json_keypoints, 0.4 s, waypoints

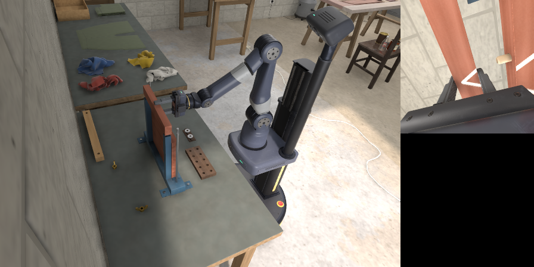R 579 -47 1098, 100 1 0, 0 -1 -100, 44. Base. Camera 841 846 1789, -35 -66 -67, -91 41 7
{"arm": {"points": [458.7, -48.0, 1097.5, 578.6, -46.9, 1130.0, 578.8, -47.6, 1065.5]}, "base": [0.0, 0.0, 0.000]}

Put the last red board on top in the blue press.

{"arm": {"points": [459.7, -48.1, 1091.8, 579.6, -46.3, 1119.3, 579.7, -46.5, 1064.6]}, "base": [0.1, -0.1, 0.000]}
